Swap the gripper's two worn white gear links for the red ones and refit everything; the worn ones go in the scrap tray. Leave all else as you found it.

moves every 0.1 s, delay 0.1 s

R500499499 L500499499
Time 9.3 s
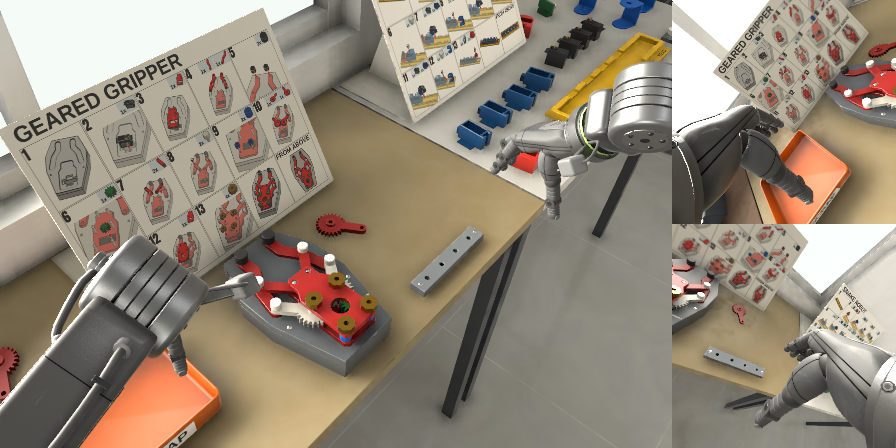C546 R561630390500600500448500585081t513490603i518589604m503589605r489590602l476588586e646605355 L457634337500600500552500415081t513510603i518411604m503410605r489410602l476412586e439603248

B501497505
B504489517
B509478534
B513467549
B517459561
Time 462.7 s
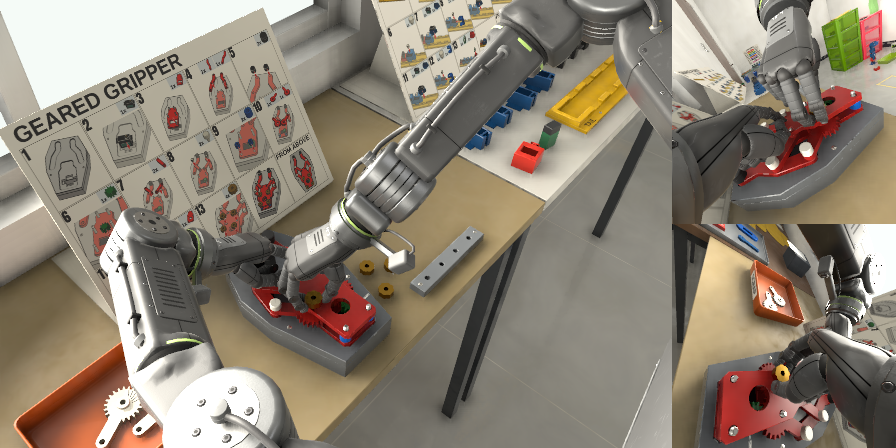C546 R495658366502600500400502498016t510526604i520555605m505554604r491535547l482535543e571573400 L481663373536593495432522430000t527435579i525408602m504467554r492469550l481469546e483616298

R499499501501576502500i499492498m500496499e469528493 Li497508503
R499499500501578502500e452501470
R500500499502579501500t504511497m500498500e443482452 Li497508503
R500500499502578500500e442470437
R500500499502576499500e446470429
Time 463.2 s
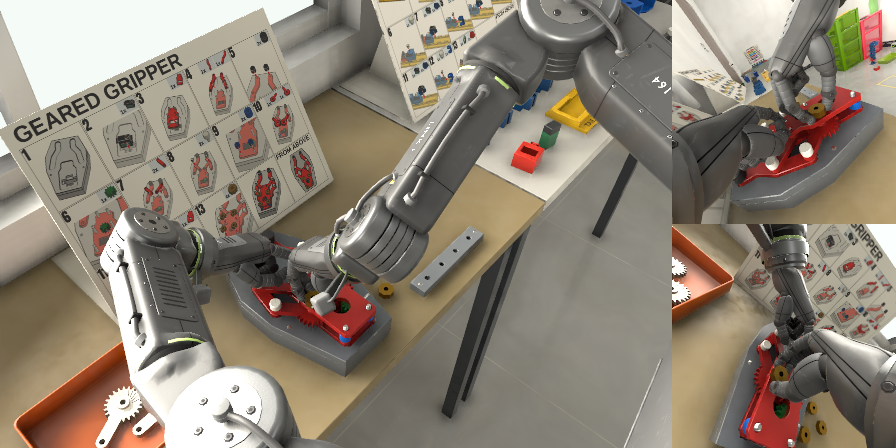C546 R495658366500600499458501591015t512525604i521553605m505552605r492536547l482535543e555574390 L481663373536593495432522430000t527435579i524408602m504467554r492469550l481469546e484616298

R500499500502557499500t504510497i498495498m500500499e462477442
R500499500502534500500t504509498i498496499
Rt505508498m500501500 Li499508503
Rt505511497i499495498m500499500
Rt505512497i499494498m500498500
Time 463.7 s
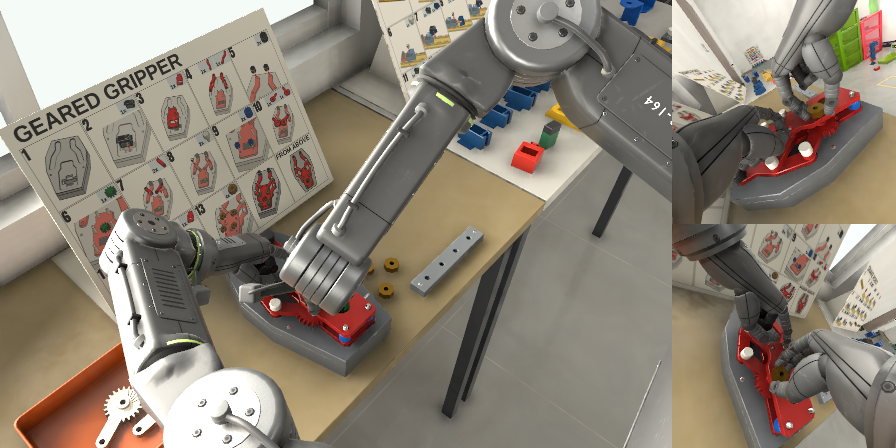C546 R495658366500600500496500600016t512525604i519554605m505553604r492536547l482535543e546568375 L481663373536593495432522430000t527435579i524407602m504467554r492469550l481469546e483616298

Li498507502
hold
Rt502507498i500497499m500499499
R500499500500498499500t500501500i500499500m500500499 Li499508502
R500499500500495499500t500499500i500501500m500501500
R501499500500492499500t500499500i500502500m500502500 Li499509502
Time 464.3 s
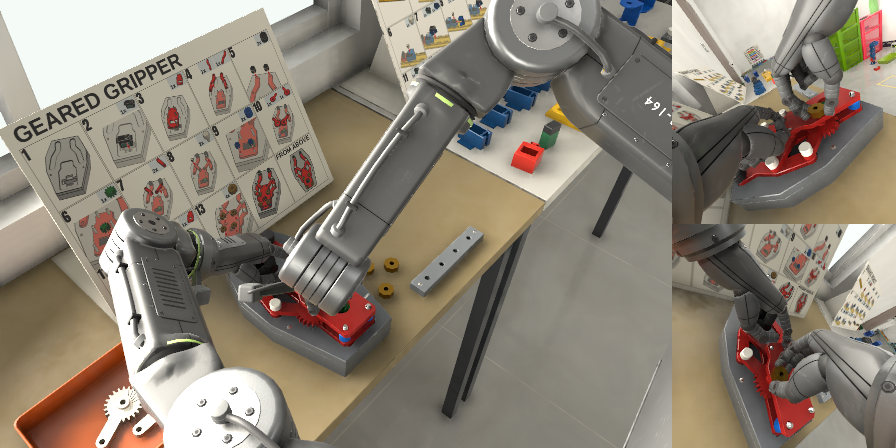C546 R495658366500600500496499600018t512524605i520554605m505553604r492536547l482535543e546568375 L481663373536593495432522430000t527435579i524407602m504467554r492469550l481469546e483616298

R501499500500480500500t501498500i500503500m500502501
R501500500499460499500t501498500i500503500m500503500e521500527 Li498509503
R501500500499441500500t501498500m500502500e535507545 Li498510503
R502499499499429500500e547518559
R502499499499424500500e556528563
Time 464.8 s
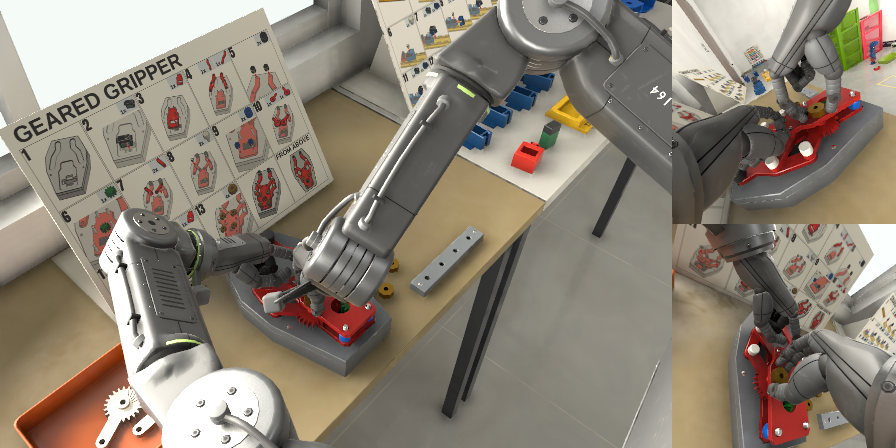C546 R494658366501600500451501587024t513520605i519558605m505557604r492536547l482535543e555569386 L481664373536593495432522430000t527435579i524407601m504467554r492469550l481469546e483616298

R502499499500422501500r500499501l500499501e559534558
R502499500500425501500m500501501r500498503l500500502e555532547 Li498510503
R502499501500431501500r500499505l500499503e542521531
R501499500499437501500 Li497511504
R500499501499444502500m500501500r500500502l501498504e514503507
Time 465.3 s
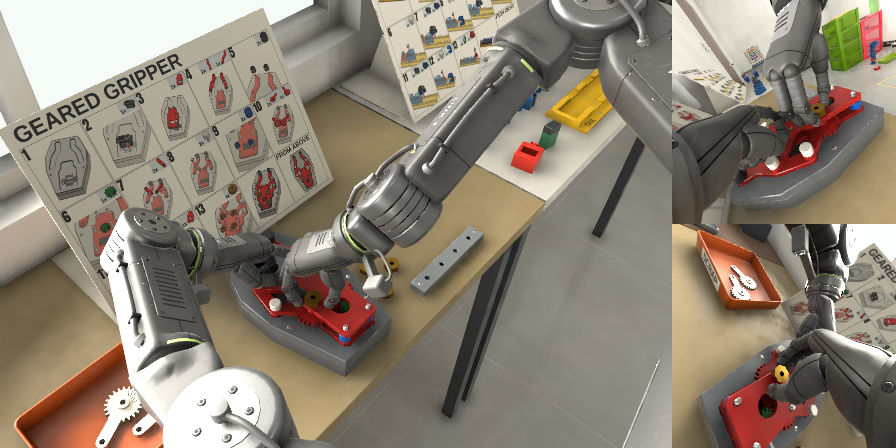C546 R496658366503600501400503496025t513520605i519558605m505558605r492534551l481534546e573578403 L481663374536593495432522430000t527435579i524408602m504467554r492469550l481469546e483616298

R498498500499449502500r500500502e512522511 Li497509503
R497498500498453503500e511548516
R498499501498451501500r500500502l500500501 Li498509503
R500500501498442500500r500500502l500500501
R501500500499432500500l500500501
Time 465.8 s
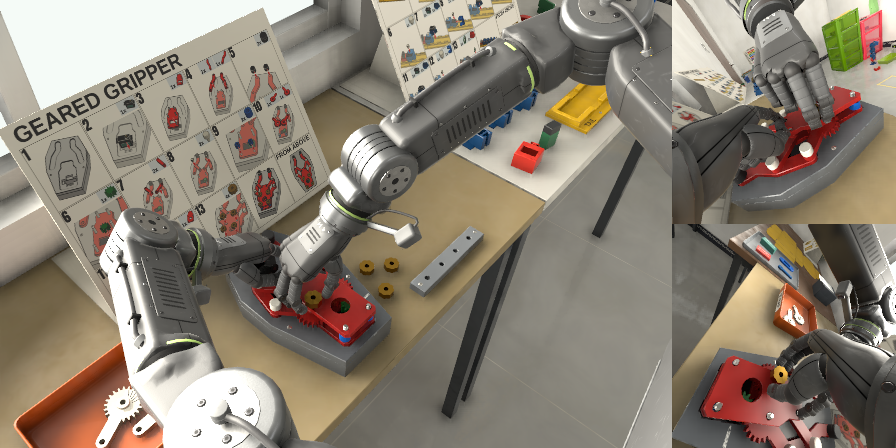C546 R495658366502600502427503432026t513520605i519558605m505559605r492534554l482533549e576592407 L481663373536593495432522430000t527435579i524408602m504467554r492469550l481469546e483616298

R501500498498425501500e463536485
R501499498497426501500e452519477
R500499498498436500500e452504473 Li498508503
R500499497499447500500e454485470 Le502500503
R500500496500454500500e453460462 Li498508502
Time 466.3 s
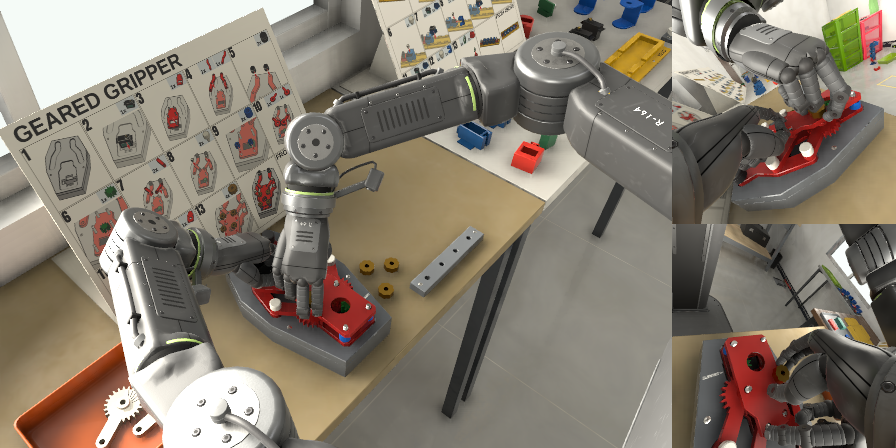C546 R495658366500600500505500400026t513520605i519558605m505559605r492534555l482533550e561600400 L481663373536593495432522430000t527435579i524408602m504467554r492469550l481469546e483616298

R500500499501463500500e455447456 Li498509502
R500499502501476500500
Rt498501499e482477478
hold
Rt499500500 Li498509503
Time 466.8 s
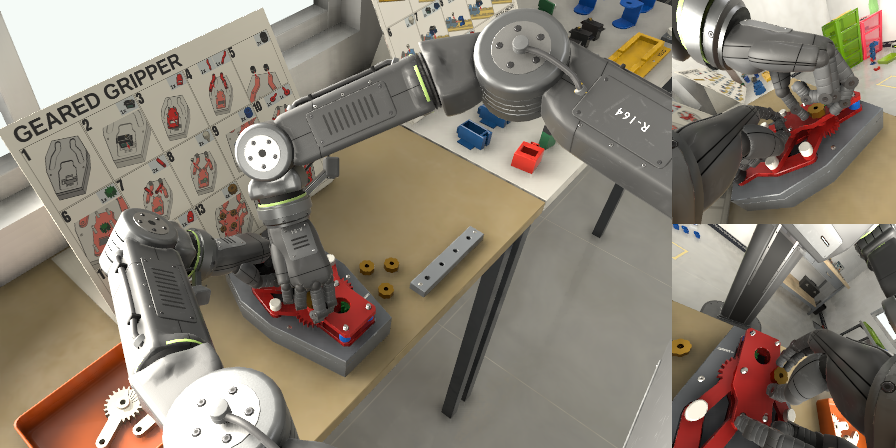C546 R495658366500600499543499410026t513520604i519558605m505559605r492534555l482533550e550586388 L481664373536593495432522430000t527435579i524407602m504467554r492469550l481469546e483616298

hold
hold
R500500500501501500500t500501500i500499500m500498500
R500500500501503500500t500505500i500496500m500495500e502505503 Li497509503
R501500499500507500500t500505500e506507508
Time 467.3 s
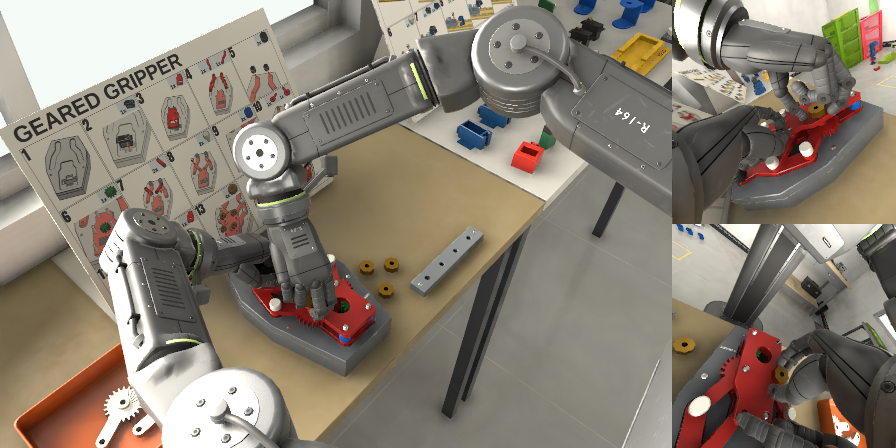C546 R495658366501600500542500409021t512523605i519556605m505556605r492534555l482533550e550586388 L481663373536593495432522430000t527435579i524407602m504467554r492469550l481469546e483616298

R501500499500514500500t500502500i500499500m500499500e513509514
R501501500500533500500t501505499i500499500m500498499e528515528
R501501500501552500500t501510497i500497499m500496498r500500498l501500498e545520539
R501500501500568500500t501511497i500495499m500495498e556516542
R500499501500575501500t501511497i499495499m500494498r500500498
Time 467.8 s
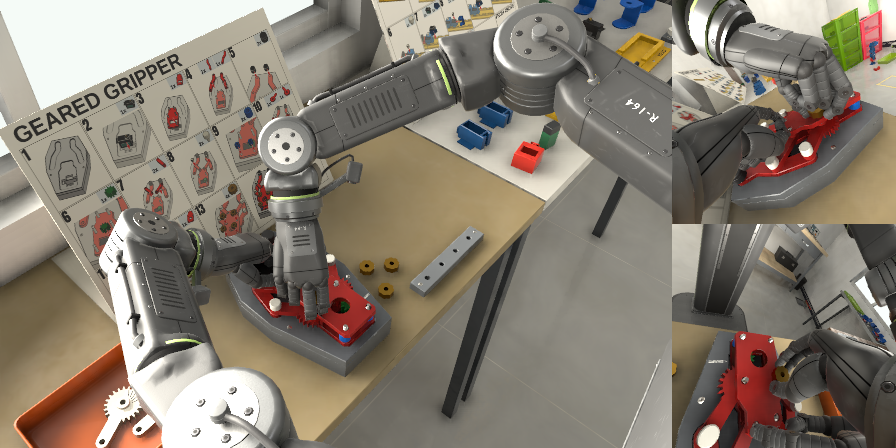C546 R495658366502600502485502401016t512526604i520554605m505555605r492534553l483533548e562590399 L481663373536593495432522430000t527435579i524408602m504467554r492469550l481469546e483616298

R500499500500577502500t502510497r500500498l501500498
R499499499500574502500m500493498r500500498
R500499499498559503500r500500498l500500498 Li499509503
R500499499498542502500
R501499499498528502500i499494498m500495498r500500498l500500498
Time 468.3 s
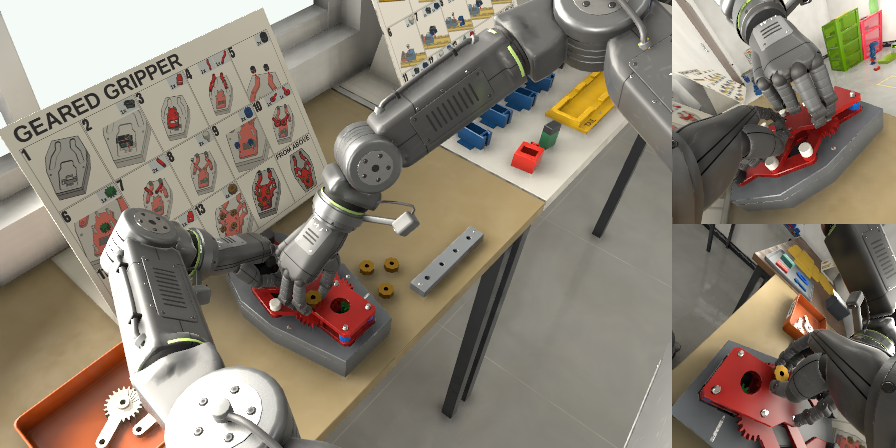C546 R495658366501600501418501443016t512526604i520554605m505553605r492534551l483533546e572575401 L481663373536593495432522430000t527435579i524407602m504467554r492469550l481469546e483616298

R501499500500523501500e484461473
R501499500500520500500e486469476
R501499499500519499500t503506499i499496499m500498499r500501498l500501499e491482485
R501499499499519499500 Li498509502
R501500498500522500500
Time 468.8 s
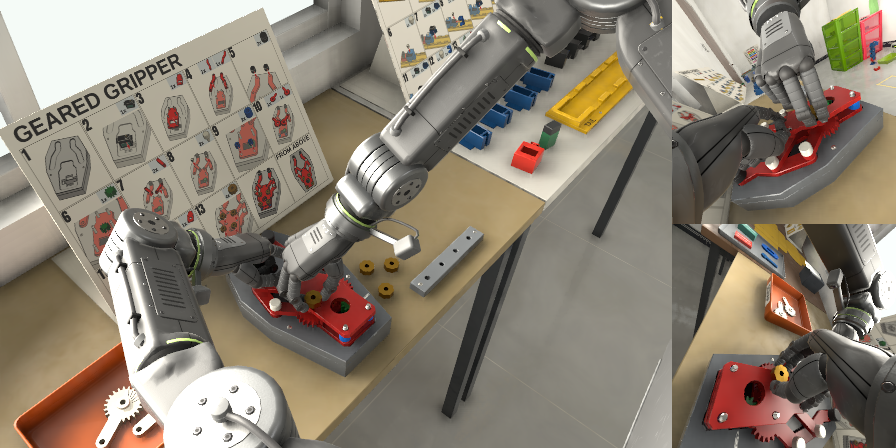C546 R495658366501600500405501469016t512525604i520555605m505554605r492535548l482534544e568564393 L481663373536593495432522430000t527435579i524407602m504467554r492469550l481469546e484616298

R501501497500537500500r499501499l500501499e516547532
R500500499501554501500t503507498i499495498m500496499e509558531
R499499501501568502500t505508498i499494499 Li497510503
R499499502501575502500t506510498m500495499l500501500e469526492 Li497509503
R499499500501578502500i499493498e452501470
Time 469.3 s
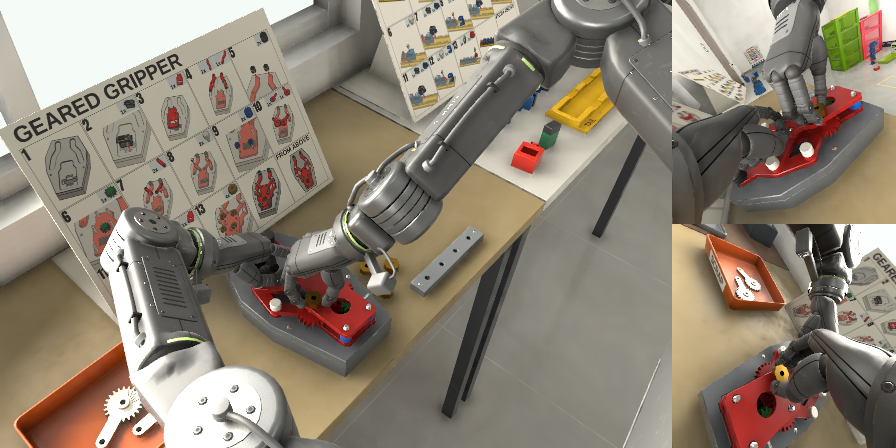C546 R495658366502600500407502538016t513525604i520554606m505553605r491536547l482535543e568579401 L481663373536593495432522430000t527435579i524408602m504467554r492469550l481469546e483616298

R500500499501578501500t502510497e442476448 Li497510503
R500500500502579500500t503511497i499495498m500497499e442470437 Li498509503
R501500500502576499500e447470430
R500499500502557499500e462480444
R500499499502534500500
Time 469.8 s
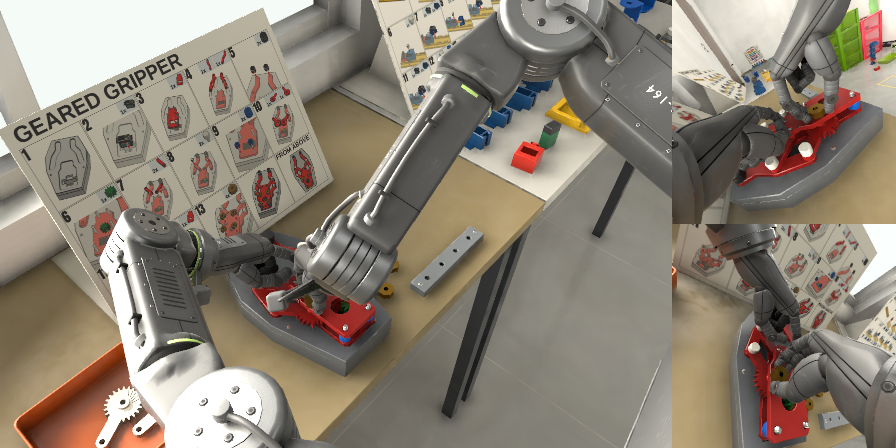C546 R495658366500600499489501599015t512525604i520553605m505552605r491536547l482535543e548570379 L481663373536593495432522430000t527435579i524407602m504467554r492469550l481469546e484616299

hold
R501499500 Li498510503
Li498510503
hold
R501499500500499499500t502506498i499497499m500499499
R501499500500498499500t500501500i500499500m500499500
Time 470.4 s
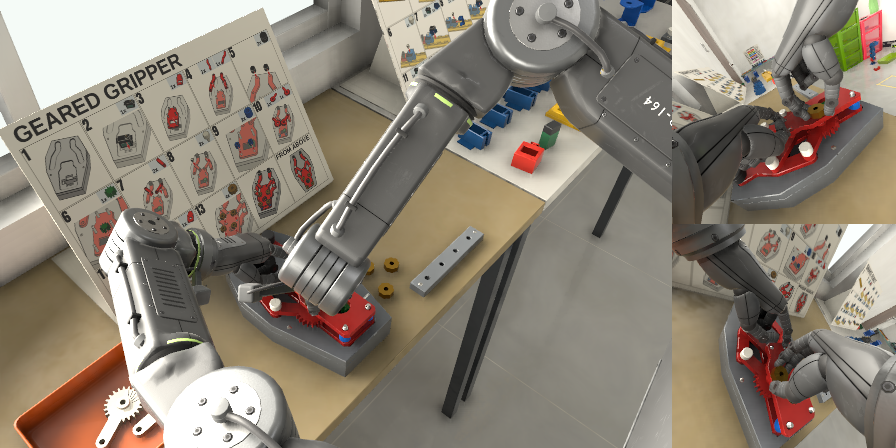C546 R495658366500600500497500600016t512525604i520553605m505553605r491536547l482535543e546568375 L481663373536593495432522430000t527435579i524408602m504467554r492469550l481469546e483616298

R500499500500495499500t500499500i500501500m500501500
R500499500500492500500t500499500i500502500m500502500
R500499500500480500500t500498500i500502500m500503500
R501499500499460500500t500498500i500503500m500503500e521500526
R501499500499441499500t500498500i500501500e535508545
